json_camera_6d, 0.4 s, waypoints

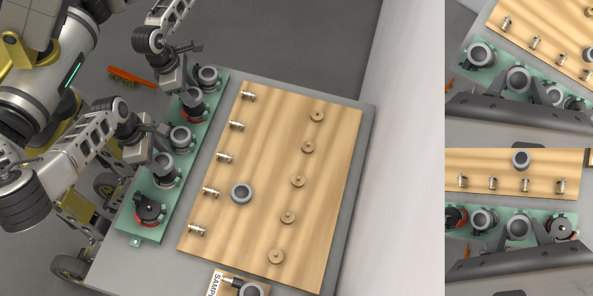R -141 29 1235, 41 48 77, -1 85 -53, 51. L -76 -138 1339, 42 48 77, -1 85 -53, 51. Base. Camera 1174, 0 -53 -85
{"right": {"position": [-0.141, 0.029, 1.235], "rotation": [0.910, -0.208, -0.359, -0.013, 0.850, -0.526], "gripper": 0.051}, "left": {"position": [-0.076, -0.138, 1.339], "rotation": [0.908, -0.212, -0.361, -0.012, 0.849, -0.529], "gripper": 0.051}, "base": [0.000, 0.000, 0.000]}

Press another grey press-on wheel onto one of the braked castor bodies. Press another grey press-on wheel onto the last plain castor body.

{"right": {"position": [-0.139, 0.030, 1.236], "rotation": [0.912, -0.206, -0.355, -0.013, 0.851, -0.525], "gripper": 0.038}, "left": {"position": [-0.074, -0.136, 1.340], "rotation": [0.910, -0.210, -0.358, -0.011, 0.850, -0.527], "gripper": 0.039}, "base": [0.002, 0.000, 0.000]}
